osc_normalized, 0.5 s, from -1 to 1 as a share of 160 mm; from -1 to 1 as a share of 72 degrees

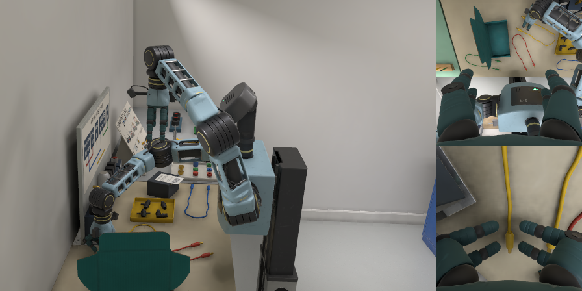R 528 -27 15, -1 0 -100, -91 41 1, 26, tips 19 -21 109, 19 21 109, -19 21 109, -19 -21 109. L 332 109 544, 0 0 -100, 0 -100 0, 112, tips 19 66 131, 19 -66 131, -19 -66 131, -19 66 131. Base. Camera 227 1510 1032, -5 -93 -35, -100 3 6

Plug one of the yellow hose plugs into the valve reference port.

[-0.001, 0.002, -0.091, 0.000, 0.000, 0.000, 0.53, 0.000, 0.000, 0.000, 0.000, 0.000, 0.000, 0.000, 0.000, 0.000, 0.000, 0.000, 0.000, 0.000, 0.000, 0.000, 0.000, 0.000, 0.000, -1.00, 0.000, 0.000, 0.000, 0.000, 0.000, 0.000, 0.000, 0.000, 0.000, 0.000, 0.000, 0.000, 0.000, 0.000, 0.000]
